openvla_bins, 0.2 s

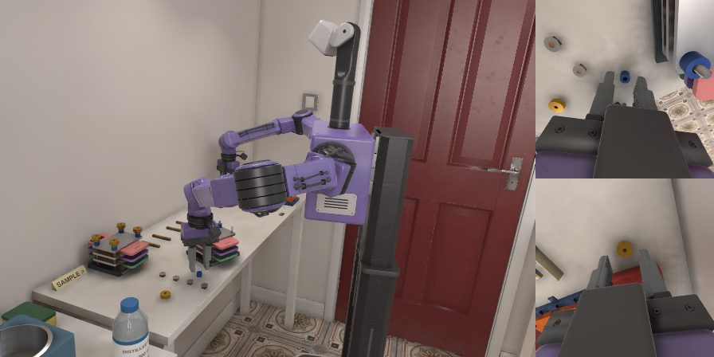R -181 38 1737, -7 96 27, -80 -21 56, 40. L -190 241 1077, -6 96 26, 91 -5 40, 29. Base. Camera 566, 6 -96 -27

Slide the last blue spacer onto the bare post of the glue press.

128 128 128 128 128 128 107 128 135 130 128 128 128 79 128 128 128
